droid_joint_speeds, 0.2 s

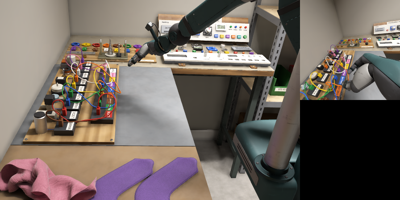R joints -45 29 105 -4 71, 497 497 177, -6 75 -66, 98 -8 -18, 14, tips 15 27 124, 15 67 125, 7 44 75. Torso joints 625. Base. Camera -553 522 608, 87 -9 -49, -7 -100 6

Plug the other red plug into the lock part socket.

[-0.06, -0.06, -0.31, 1.30, -0.03, 0.86, 0.000, 0.000, 0.000, 0.000, 0.000, 0.000, 0.000, 0.000, 0.000, 0.000, 0.000, 0.000, 0.00]
